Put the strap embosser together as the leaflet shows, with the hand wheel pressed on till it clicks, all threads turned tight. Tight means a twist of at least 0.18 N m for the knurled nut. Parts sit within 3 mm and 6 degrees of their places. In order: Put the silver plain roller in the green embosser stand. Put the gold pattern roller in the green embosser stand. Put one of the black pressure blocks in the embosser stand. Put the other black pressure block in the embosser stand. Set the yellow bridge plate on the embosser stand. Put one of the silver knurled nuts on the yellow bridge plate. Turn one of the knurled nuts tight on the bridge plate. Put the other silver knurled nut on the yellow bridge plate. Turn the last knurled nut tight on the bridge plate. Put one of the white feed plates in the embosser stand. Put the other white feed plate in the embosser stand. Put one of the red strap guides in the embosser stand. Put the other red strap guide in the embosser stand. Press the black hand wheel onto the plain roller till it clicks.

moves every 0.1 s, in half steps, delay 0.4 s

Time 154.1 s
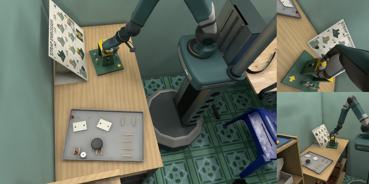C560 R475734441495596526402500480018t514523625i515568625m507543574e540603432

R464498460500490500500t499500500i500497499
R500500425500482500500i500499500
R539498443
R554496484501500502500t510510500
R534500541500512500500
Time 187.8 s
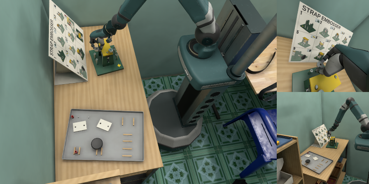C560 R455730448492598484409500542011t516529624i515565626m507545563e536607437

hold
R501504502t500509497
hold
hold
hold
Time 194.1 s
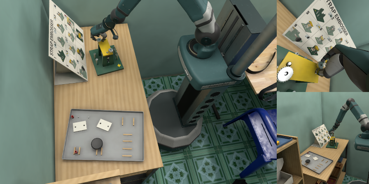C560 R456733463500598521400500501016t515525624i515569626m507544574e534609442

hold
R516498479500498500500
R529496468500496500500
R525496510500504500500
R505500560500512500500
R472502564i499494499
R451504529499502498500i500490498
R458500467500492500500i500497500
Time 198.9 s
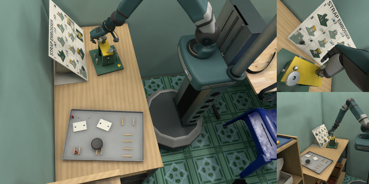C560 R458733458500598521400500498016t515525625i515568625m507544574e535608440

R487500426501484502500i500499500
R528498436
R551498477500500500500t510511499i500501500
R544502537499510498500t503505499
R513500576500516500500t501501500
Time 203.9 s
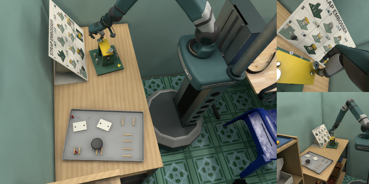C560 R452734466501598521400500502018t511523625i515568625m507544574e532611443

R473502565i499497499
R453502528499502498500i499491498
R458500467500490500500i500497500
R487500426501484502500i500499500
R528500436
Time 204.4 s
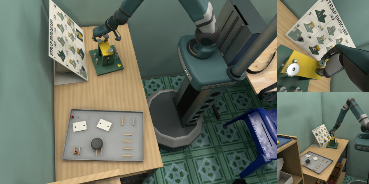C560 R459734464500598521400499503019t516526624i516576626m507544574e535608442

R551498477500500500500t509510499
R543500535499510498500t503505499
R513500574500516500500t500501499
R473502565t499500500
R453502528499502498500i499491499
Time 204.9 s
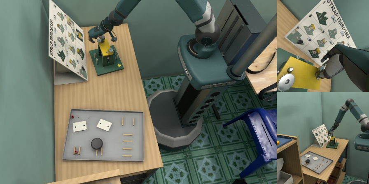C560 R455734459499598521400500497019t513522625i515568625m507544574e533610440

R460500468500490500500i500497500
R484500427500486500500i500499500
R513498444i500501500
R523496483501500502500t513510500
R520500514
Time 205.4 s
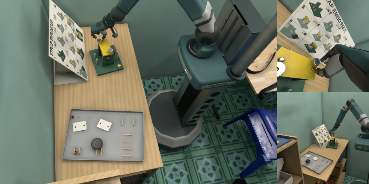C560 R454734468501598520400500504015t515526624i515568625m507544574e532611444

R511502524500504500500t501502500
R502500518500504500500t499500500
R500500511t499499500
R498500507500502500500
R500500504
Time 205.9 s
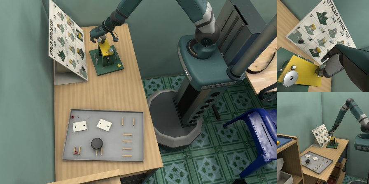C560 R456734460500598521400500499015t516526624i515568625m507544574e533609441

R501500502
hold
Rt500498500i500501500
R500502500
R500504500t500505500i500495500
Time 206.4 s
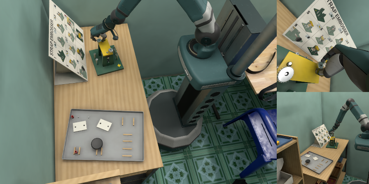C560 R456734463500598521400500501016t515525624i515568625m507544574e533610442

Rt500505500i500495500
Ri500495500
Rt500501500i500499500
R500500500498502501500t500507498i501492498m500500499
R499500503489512500500t500508498i501491498m500500498
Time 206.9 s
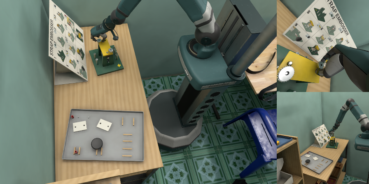C560 R456735463500598521400500501014t515526624i515567625m507544574e533610442

R499500503481524501500t501510497i502490497m500500497
R500500504477530502500t501510498i502489497m500500497
R501500504478532504500t502512497i502489497
R502500506477534506500t503513497i501488497m500500498
R502500506477534506500t504514496i501487496
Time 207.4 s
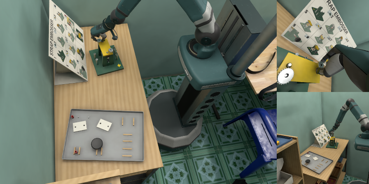C560 R456735463501599516400500507010t515528624i515564625m507544573e533610442

R502500506477534508500
R505500507480532510500t506516496i502485495m500500499
R505500507480532510500
R504502505478532510500t507518495i502483494m500500498
R506502504480532514500
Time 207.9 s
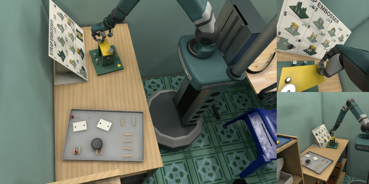C560 R456735463498600496407500536010t512529624i516563625m507544569e533610443

R507502506481530513500t508520494i502482494
R507502506482528515500t509521493i503481493
R506502504484524514500t509522493i503480493
R506502504490516508500t510523492i504479492m500500499
Ri504478491
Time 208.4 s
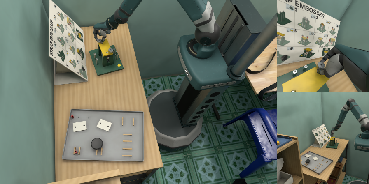C560 R456735463484597480421500561009t511529624i515564625m507544567e534610444

R503500503498502501500t510524492i504477491
Rt509525491i503475490m500500499
hold
Rt503519494i502480493
Rt501507498i502493498
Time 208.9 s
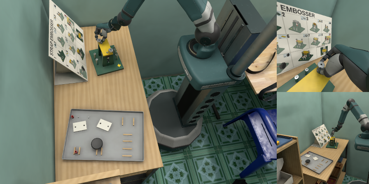C560 R456735463474593474430500571009t513530624i516564625m507544567e533610445

Rt500499500i501501500m500500501
R504500505t500497500i501503500
Rt500496500i501504500
hold
hold
Rt499498500i499501500m500500503
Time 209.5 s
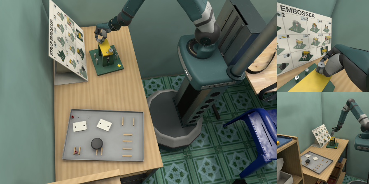C560 R456735463473593474430500571010t517530624i516565625m507544566e533610445

Rm499500505
Ri498501500m499500506
Rt499499500
hold
Rm500500502
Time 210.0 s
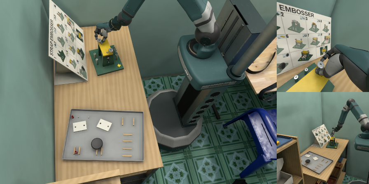C560 R457735464473593474430500572016t517525624i517569625m507544568e534610445

R500500500502496499500
R497498499513480489500
R494498496525464480500
R493498494532452477500
R495498493535446479500
R495498493536444482500
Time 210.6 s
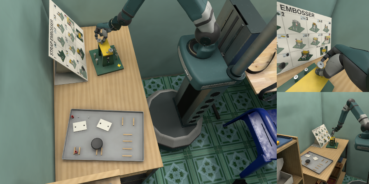C560 R457735464475593475429500570018t516524624i515570625m506543574e534610445

R497500492538444486500
R497500492539442490500
R499500492538446492500t500504500i500495500
R500500494525466497500
Ri500495500
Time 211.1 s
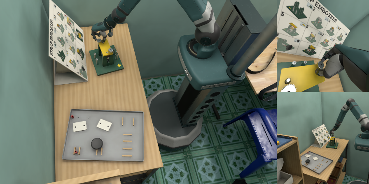C560 R456735464499600499405499531018t516524624i515570625m506543574e533610444

Rt499503500i500495500
Rt500503500i500499500
Rt500505499i501493498
Rt502518494i503480493m500500497
Rt503530488i505469486
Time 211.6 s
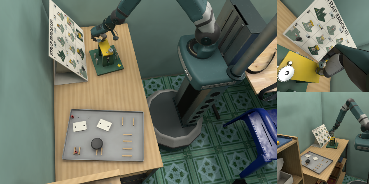C560 R456735463500598521400500501013t516527624i515566626m506543574e533610442

R500500500498502501500t504533486i506467484m500500497
R500500500491512499500t504533486i506467484m500500497
R499500503483524500500m500500497
R500500504477532502500m500500497
R502500506476534505500m500500497
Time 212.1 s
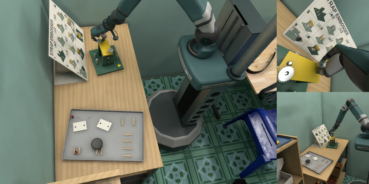C560 R456735463500598521400500501009t515530624i516563625m506544572e533610442

R503500508477534506500t508534485m500500497
R503500508479534506500
R503500509477534508500t512534485m500500497
R505500509478534510500
R505500507480532510500
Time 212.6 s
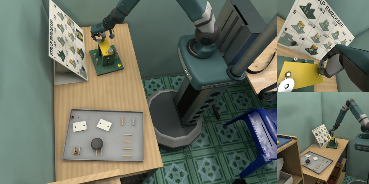C560 R456735463501600504403500524009t510529624i516563625m506544567e533610443

R504502505480532510500t514533486m500501498
R506502504481530513500
R507502506481530513500
R507502506482528515500t515533485i506468485
R506502504484526514500
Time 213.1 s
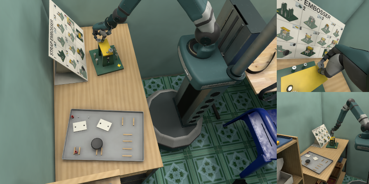C560 R456735464491599485414500551008t508531623i516563625m506544564e534610444

R506502504489516510500
R504502505495508504500
Rt516532485
hold
Rt513525491i504475490
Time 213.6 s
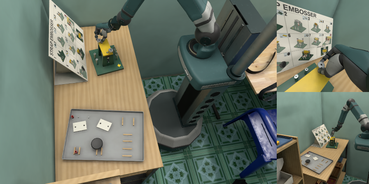C560 R456735463474593474429500570008t509531623i516563625m506545563e534610445

Rt504509498i501491498
Rt499499500i499501500
Rt499497500i497503500
Rt500495500i499505500
Rt503493500i499505499m500499505
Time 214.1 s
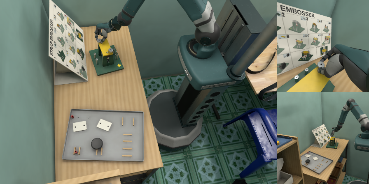C560 R456735464473593474430500571008t511531623i519564626m506545563e533610445

Rt505495501m500499506
Ri499501500m500500507
Rt503500501m500500506
Rm500500505
Rm500499503
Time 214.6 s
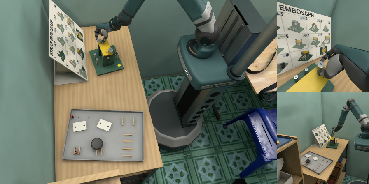C560 R457735464473593474430500572017t511525623i516570625m506544565e534611445

Rm500500502
hold
R499500498501496497500
R497498497513480489500
R495498498525462480500
R494498496532452477500
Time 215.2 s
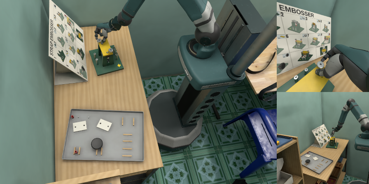C560 R457735464473593474430500572018t515524624i515570626m506543573e534611445

R493498494535448479500
R495498493536444482500
R497498491538442486500
R498500490539442490500
R499500492538446494500t501505500i500494500
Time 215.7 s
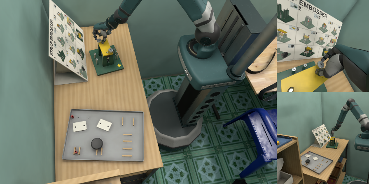C560 R456735464492599487413499550018t515524624i515570626m506544574e534610444

R500502496525466497500
Rt500505500i500494500
R499500498t500501500i500494500
Rt500506499i501492498
R500500500500500500500t501507498m500500498
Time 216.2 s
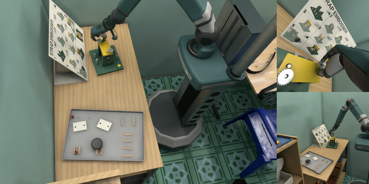C560 R456735463500598520400500503015t515526624i515568626m506544574e533610442

R500500500498502501500t501511498i501490497
R501500502490512502500t501511497i501489497m500500497
R499500503481524501500t501511498i502488497
R500500504477530502500t502512497i502487496m500500498
R501500504478532504500t502513497i502486496m500500498
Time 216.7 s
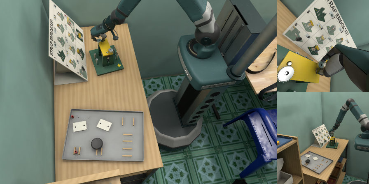C560 R456735463500598521400500501011t515528624i515564626m506544573e533610442

R502500506477534506500t504515496i502485496
R502500506477534506500
R504500505477534508500t506517495i502484494m500500499
R505502507479534508500t508518495i502483494m500500499
R505502507480532510500t509519495i502482494
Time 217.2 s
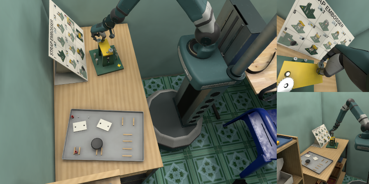C560 R456735463501600504403500524010t512529624i516563626m507544570e533610443

R504500505481532511500t510519494i502481493m500500499
R503500503481530513500t510520494i503480493m500500499
R503502503483528513500t511521493i504479492
R503502503488518509500
Rt509523492i503477491m500500499
